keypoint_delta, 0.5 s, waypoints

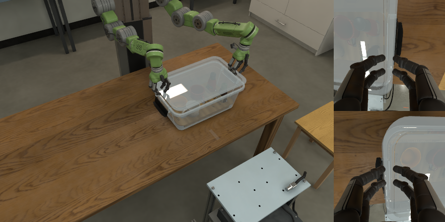R -38 984 1099, 9 99 6, 86 -11 50, 16, tips 19 -16 146, 18 16 146, -18 16 146, -18 -16 146. L 400 982 1262, -9 99 -4, 86 10 50, 16, tips 18 15 145, 18 -17 146, -18 -17 146, -18 15 146. Base. Camera 1939, 0 72 69, 100 0 0

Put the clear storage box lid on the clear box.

R497527496512498506487501491t500522489i500470485m500471486r500532483 L497528495487498492511501507t500478488i500529486m500530485r500470484 B500500500
